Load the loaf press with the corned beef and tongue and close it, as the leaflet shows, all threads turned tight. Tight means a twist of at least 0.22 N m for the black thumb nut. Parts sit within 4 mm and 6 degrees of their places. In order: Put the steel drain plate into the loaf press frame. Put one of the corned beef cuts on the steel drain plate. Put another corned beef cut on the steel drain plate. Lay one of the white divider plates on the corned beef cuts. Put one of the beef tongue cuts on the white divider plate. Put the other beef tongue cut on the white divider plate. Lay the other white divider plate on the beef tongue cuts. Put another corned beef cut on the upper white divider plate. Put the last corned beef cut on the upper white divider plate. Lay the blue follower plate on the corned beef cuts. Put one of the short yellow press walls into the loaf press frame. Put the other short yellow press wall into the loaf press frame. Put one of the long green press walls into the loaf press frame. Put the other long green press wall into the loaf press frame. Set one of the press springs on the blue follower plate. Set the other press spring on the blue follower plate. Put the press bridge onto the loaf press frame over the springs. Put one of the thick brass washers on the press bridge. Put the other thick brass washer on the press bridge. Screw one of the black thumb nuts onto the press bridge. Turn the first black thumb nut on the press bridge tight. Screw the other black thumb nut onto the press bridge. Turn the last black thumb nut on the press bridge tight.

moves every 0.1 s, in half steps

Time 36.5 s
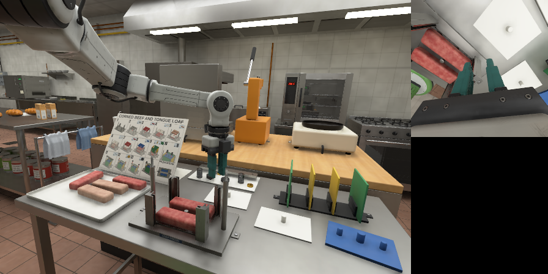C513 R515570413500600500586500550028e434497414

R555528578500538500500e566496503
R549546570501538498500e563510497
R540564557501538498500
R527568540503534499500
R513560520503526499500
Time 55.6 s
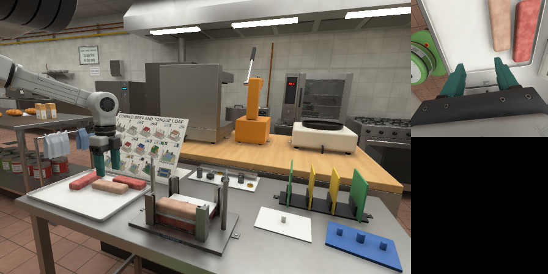C513 R419574423500600500536500593056e362484372

R451524587e518510525
R458530584500498500500
R470534568
R483536543
R493528519
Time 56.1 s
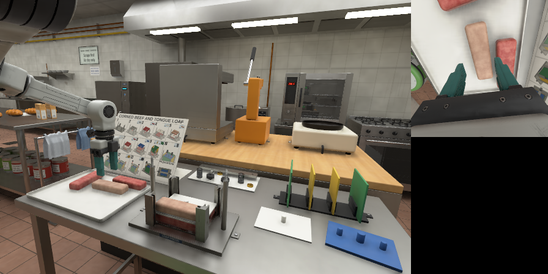C513 R411582440500600499535501594056e367489379

R499514506
hold
hold
hold
R487516502
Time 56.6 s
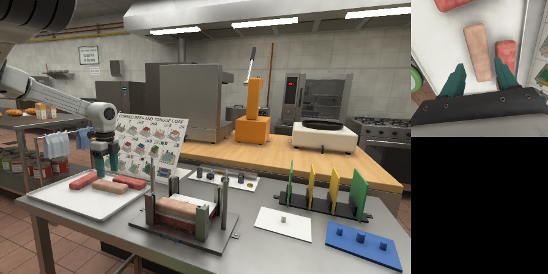C513 R411583441500600500535500594056e368491379

R474534505
R470540507
R474536508
R486528503
R494520501
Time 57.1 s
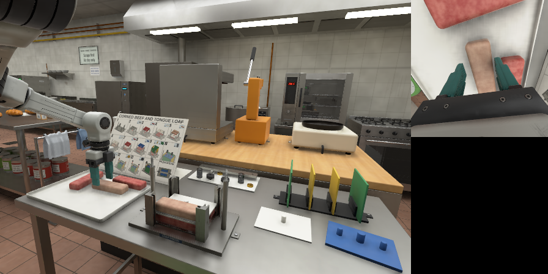C513 R405593442500600499535501594056e369496378

R500514500
R500514500e503502502
R501514498
R500514500500500500460
R500510500500500500460
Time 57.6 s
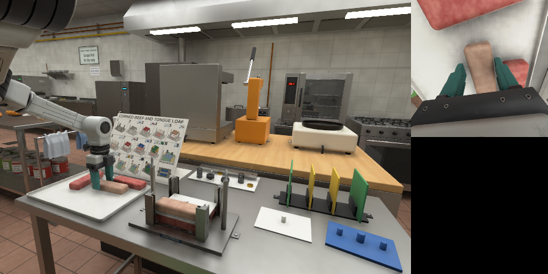C513 R405597442500600499535501594056e370498378

R500504500502500501460
R500500500502500501460
R498500499500500500460
R500500500500500500490
R500500500500500500490
R500500500500500500490
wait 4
R498478499
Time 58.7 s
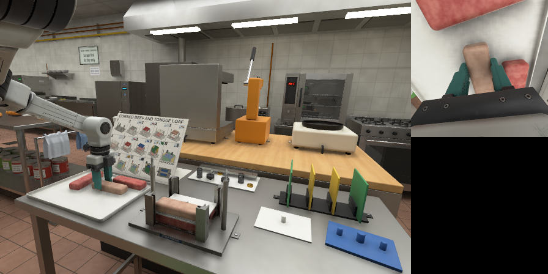C513 R405597442500600500535500594042e370498378

R501456498
R515432495
R533420485e483448501
R552416476e486448503
R569424468498502499500e495454511
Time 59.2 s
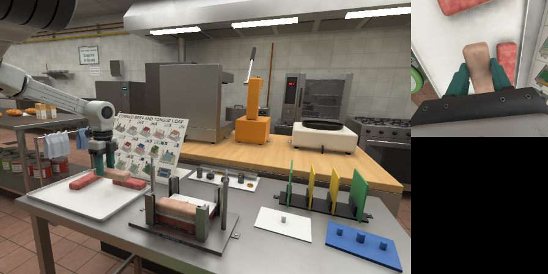C513 R411580439499600501535500594042e366488378

R582432461e501462514
R586434459e506470518
R587438457498502499500e511494516
R589440458e516506519
R591442460500502500500e523496531
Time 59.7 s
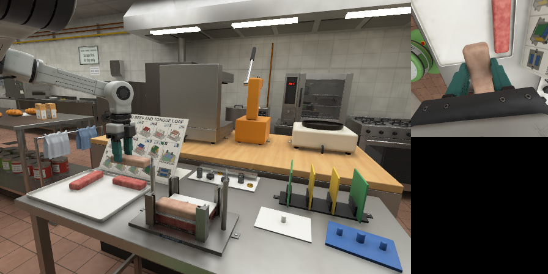C513 R433563429500600500536500593042e368483382

R591444460500502500500e530502535
R592446458e536516536
R593450456498502499500e544510543
R596456455e554496554
R596462455500502500500
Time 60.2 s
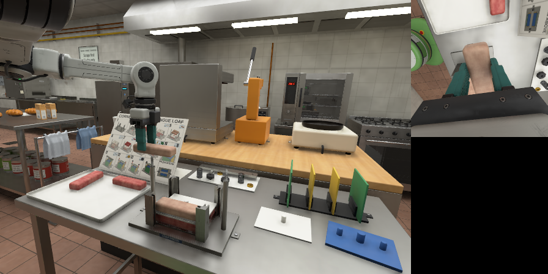C513 R458549418500600500538500593042e379483394

R599474453
R599490453500502500500
R593522456
R580552462498502499500
R556578474e556546516
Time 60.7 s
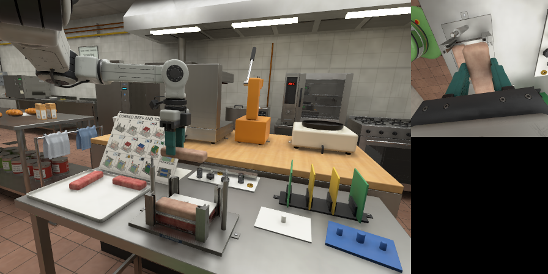C513 R482552406499600500539500592042e400489407

R534588483501502498500
R516576493
R507554497
R500526500
hold
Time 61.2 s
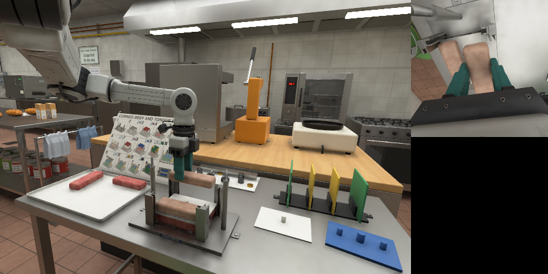C513 R487569404500600500540500592042e405498406

hold
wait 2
R500502500
R501508498
R499512497
R498514499
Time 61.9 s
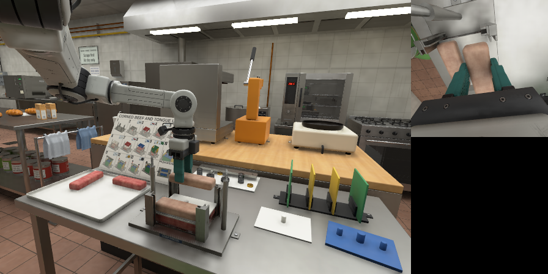C513 R487570404500600500540500592042e405499406

R500526500
R500540500
R501550498
R500552500
R500540500
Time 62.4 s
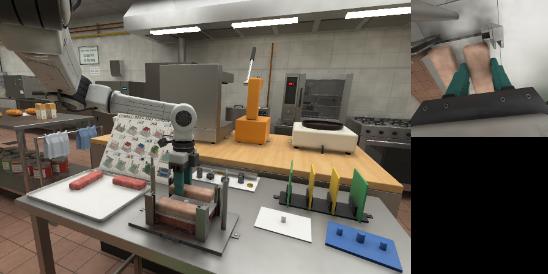C513 R487581404500600500540500592042e406505404

R500526500
R500512500
hold
hold
R500500500500500500514
hold
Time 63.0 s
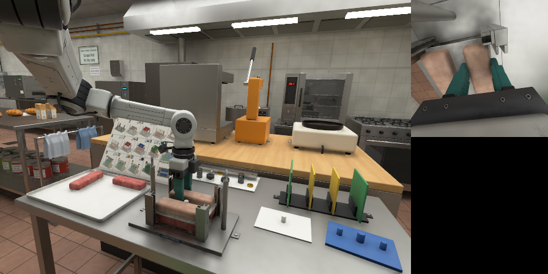C513 R487585404500600500540500592042e407507403

hold
hold
hold
hold
R501494498
R501476498
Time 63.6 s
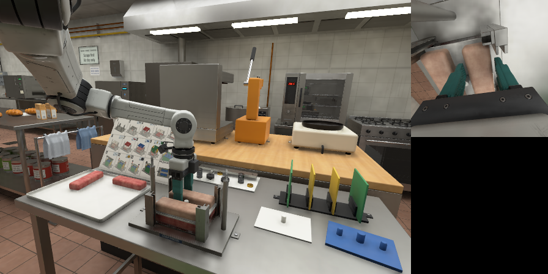C513 R487585404500600500540500592056e407507403

R503456499500498500472
R515442498500488500500e511474516
R536438494500478500500
R562452491500468500500
R579472490500464500500
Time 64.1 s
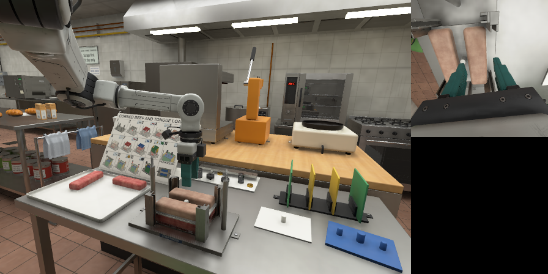C513 R494572403500600500526500597048e412503407

R588488486500462500500
R588494486500462500500
R588498486500462500500e589516508
R590502487500462500500e589512503
R590504487500462500500e591514497
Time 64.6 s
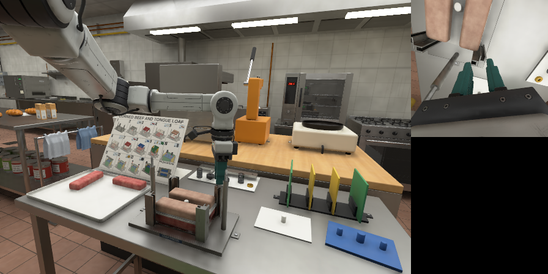C513 R518570400499600500491500600028e436508410

R590506487501462498500e587514492
R588508486501462498500e585512489
R588510486501462498500e585510484
R588514486501462498500e585508480
R587518488501462498500
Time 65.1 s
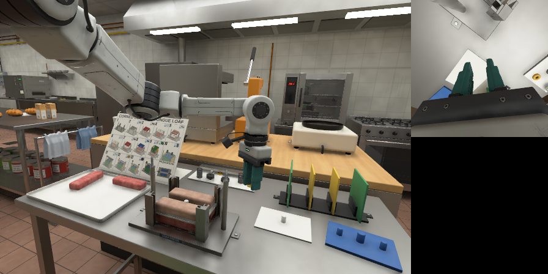C513 R542573396500600500457500590028e460511406

R586522490500462500500
R585530489501462498500
R577540489501462498500
R566548491501464498500
R545548495501470498500
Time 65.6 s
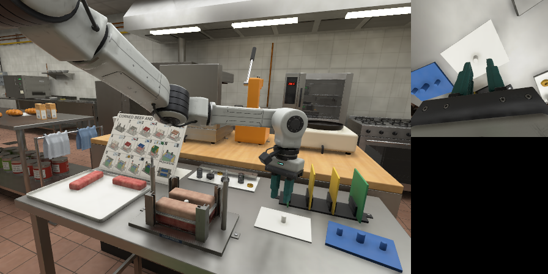C513 R562582393499600500428500570028e481513396

R523542498501480498500
R506524501501490498500
R502508501501496498500
hold
hold
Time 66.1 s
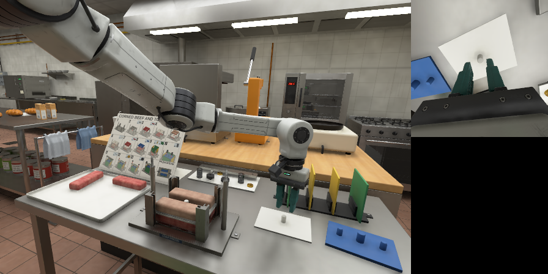C513 R566588393500600500422500562028e484515393

R499516502e503500499
R499530502
R500536500
R498534499
R500532500
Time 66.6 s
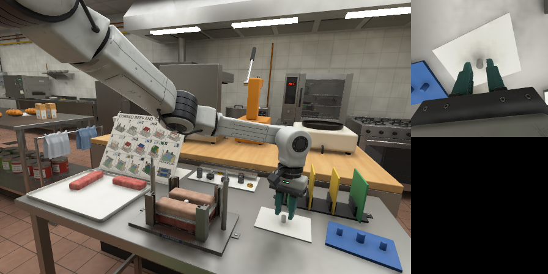C513 R565595393500600500422500562028e485517391

R500526500500500500472
R500516500
hold
hold
R500500500
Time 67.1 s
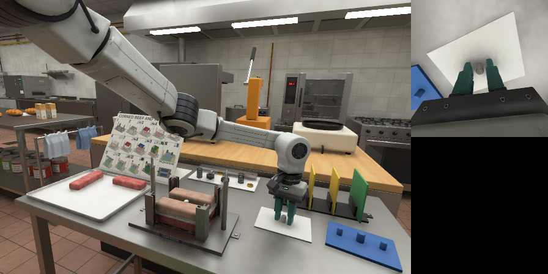C513 R565599393500600500422500562023e486518390

hold
hold
hold
hold
R498478499
R498452499
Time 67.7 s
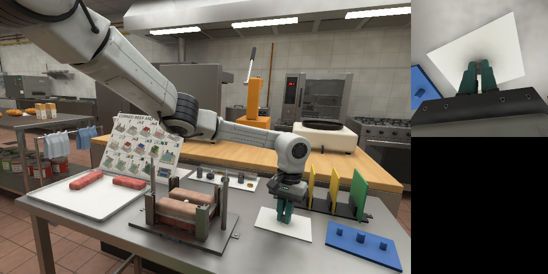C513 R565598393500600500422500562013e485518390

R500420500e489470529
R500398500e492460532
R500386500e492456532
R500386500e497456528
R497388501e497454528
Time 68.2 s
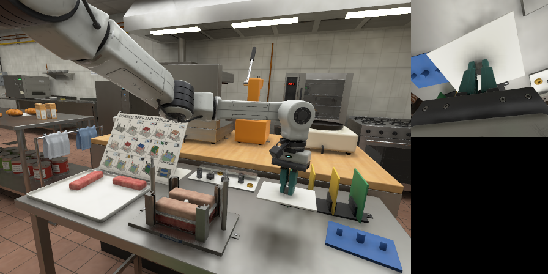C513 R565572393500600500422500562013e483508398

R488390500e492456528
R459404498e466470533
R426424499e436486536
R404446500500498500500e417496536
R397460500e408484539
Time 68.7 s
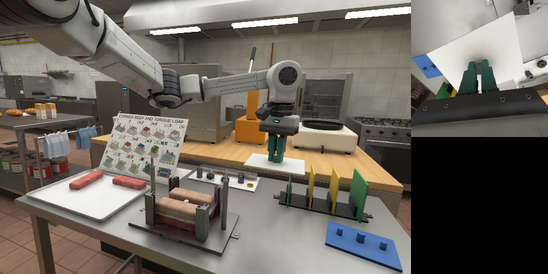C513 R552549393501600501421500562013e470502407

R391468501e402468541
R388472499e399464534
R388476499498498503500e398474524
R388478499e397468519
R388480499e394468512
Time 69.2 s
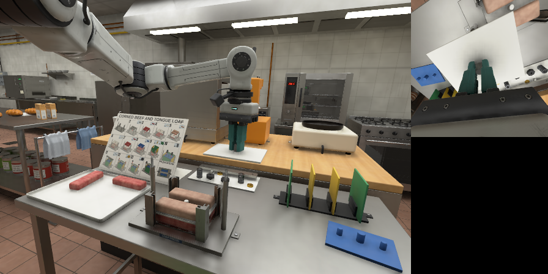C513 R523542393500600501421500561013e444494415

R388486499e387482501
R390504500498498499500e387504485
R395526499e387518473
R414558499499498502500e405532467
R437584499e430542464
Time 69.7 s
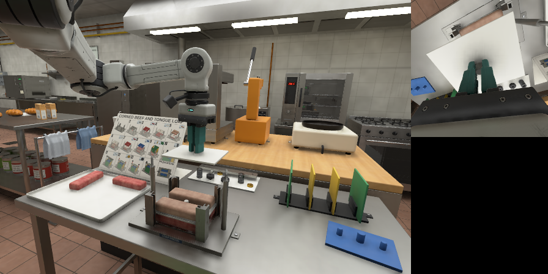C513 R495547393500600500420500560013e415496411

R464598501e454548467
R483596501500498500500e477546472
R494578499e491536480
R498554499
R500526500
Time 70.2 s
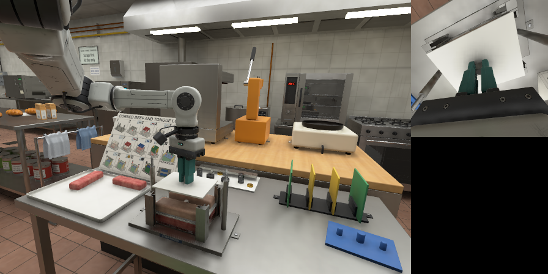C513 R490569393500600500419500559013e408506404

hold
hold
hold
hold
R500504500
R499508497
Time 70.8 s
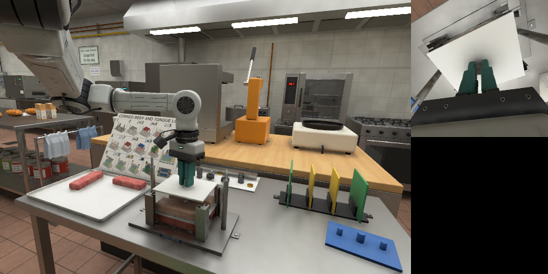C513 R490571393500600500419500559013e408507404

R499512497
R500514500
R500526500
R500534500
R500532500
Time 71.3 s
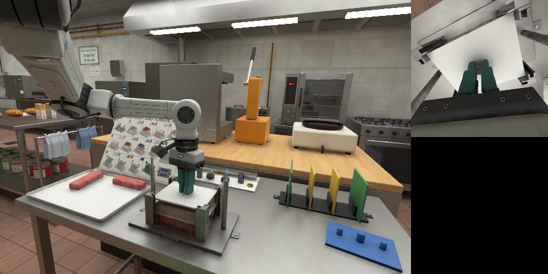C513 R490577393500600500419500559013e408510402

R500522500
hold
R500502500
R500500500
hold
R500500500500500500515
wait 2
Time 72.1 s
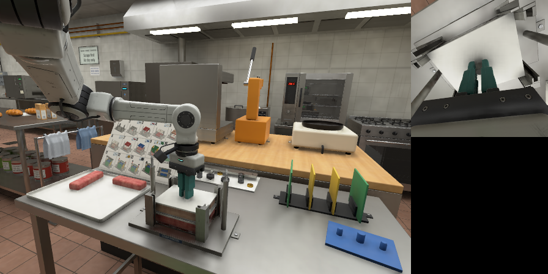C513 R490579393500600500419500559013e408511401

hold
hold
hold
R500496500
R500478500
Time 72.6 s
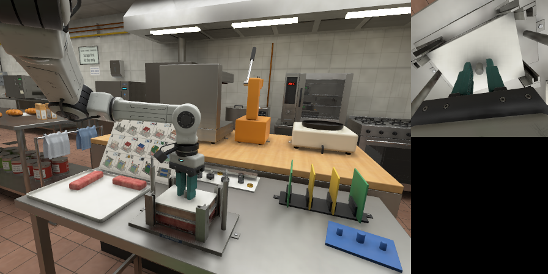C513 R490579393500600500419500559028e408511401

R498454499500502500528
R496428502500510500500e496456521
R490410508500520500500
R474408524500530500500
R455416538500534500500
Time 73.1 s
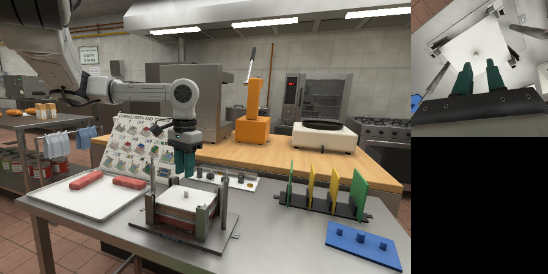C513 R487561395500600500428500569033e405499406

R439436554500536500500
R429456562500536500500
R424474570499536502500
R421486571499536502500e437460468
R420496573500536500500e439466465
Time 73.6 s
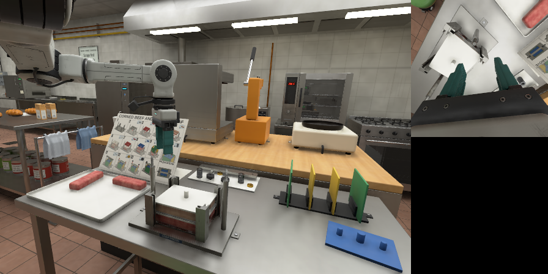C513 R469550412500600500454500589056e388486400

R418502572500536500500e445474464
R420508573500536500500e457486467
R421514571500538500500e464488471
R422520569502538501500
R422526569502536501500
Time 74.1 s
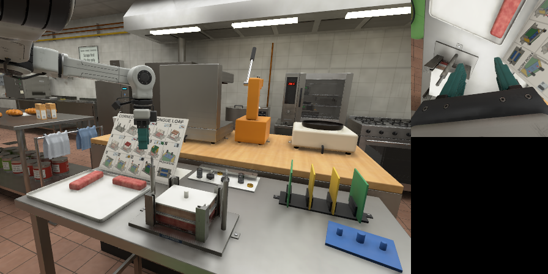C513 R448553431500600499487500599056e377482392

R426536567501536498500
R429548562501536498500
R437562557502536501500e502520497
R446574549502536501500e509526501
R461584537502536501500e513538501
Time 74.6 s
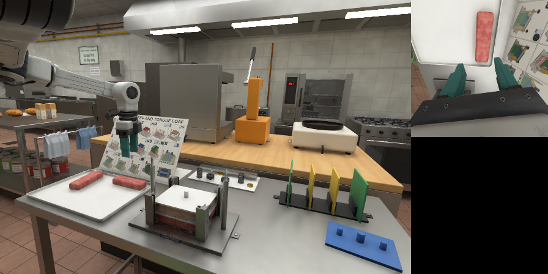C513 R430567447500600500519500598056e375487389

R474588524502534501500e518546502
R487572513502526501500e514538499
R495550504500518500500e512526500
R500526500e506512501
hold
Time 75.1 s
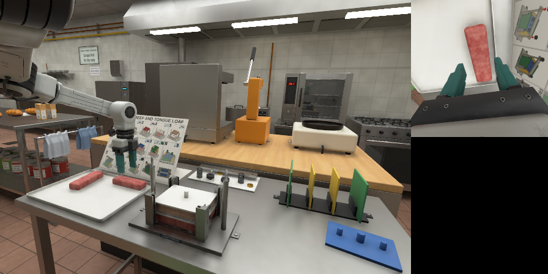C513 R426583451500600499539501592056e379495390

hold
hold
R512510496
R522522490500502500500
R532534487
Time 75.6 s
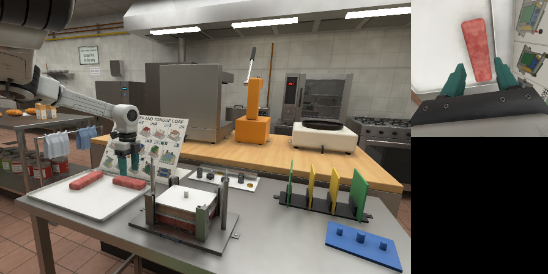C513 R429586449500600499540501592056e380497390

R534538486
R528536489
R520532491
R508528495
R501526498501500498460
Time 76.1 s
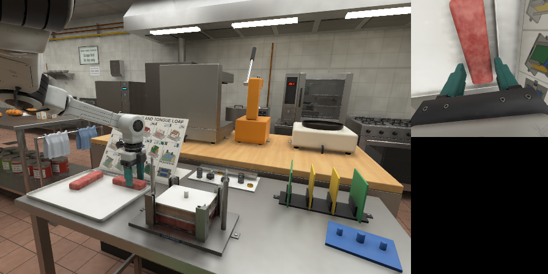C513 R434595447500600500540500592056e384503391

R500516500501500498460
R500506500500500500460
hold
R500500500500500500460
R501500498500500500490
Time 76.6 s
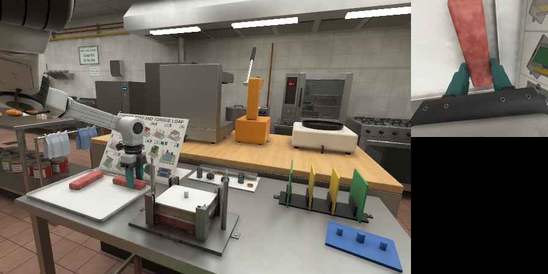C513 R434597447500600500540500592042e385504391

R501500498500500500490
R501500498500500500490
R500500500500500500490
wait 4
R498478499
R501456498e486470503
R509432494
